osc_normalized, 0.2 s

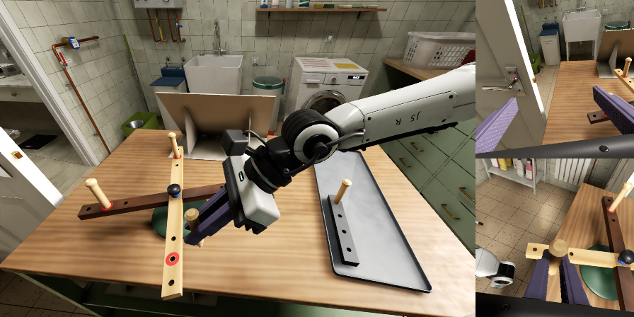R 352 -2 180, 8 69 -72, 99 -11 0, 16. L 450 397 331, 89 -16 -42, -17 -98 0, 128. Base. Camera 152 -25 503, 74 -23 -63, -30 -95 0

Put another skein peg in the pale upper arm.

[-0.017, 0.290, -0.007, -0.002, 0.009, 0.137, 0.99, 0.000, 0.000, 0.000, 0.000, 0.000, 0.000, -1.00, 0.000, 0.000, 0.000]
